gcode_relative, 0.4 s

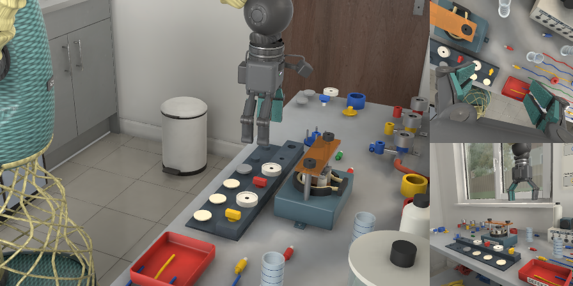R 756 -469 275, 0 0 -100, -29 -96 0, 103. Camera 680 -1482 747, -1 90 -45, 100 2 1

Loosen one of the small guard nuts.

G91 G1 X60.1 Y72.0 Z-16.1 A-0.3 B0.0 C-9.6 S43.8
